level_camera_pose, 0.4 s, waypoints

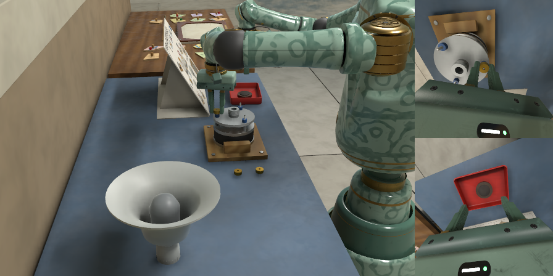R 139 563 1614, 0 100 0, -1 0 -100, 75. L 21 564 1232, 1 100 0, -97 1 23, 19. Base. Camera 688, -1 47 88, 100 1 0
R535641653500600500499500400075 L505641558501600500403501523019 B500500500

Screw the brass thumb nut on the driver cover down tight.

R535641653500600501499501400075 L505641558500600500466500594000
